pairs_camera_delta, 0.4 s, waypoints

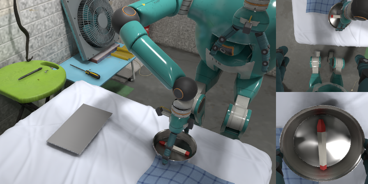R 125 181 932, -5 81 59, 48 -49 72, 126, tips 0 -79 142, 12 81 142, -12 81 142. L 290 -98 789, -6 81 59, -87 -33 36, 126, tips 0 75 145, 12 -74 147, -12 -74 147. Camera 718, 6 -81 -59

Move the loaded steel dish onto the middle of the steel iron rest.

R: position x=-12 y=-12 z=+4 thumb thumb_x=+0 thumb_y=+32 thumb_z=+8 index index_x=+0 index_y=-26 index_z=+8 middle middle_x=+0 middle_y=-29 middle_z=+9 | L: position x=+0 y=+0 z=+0
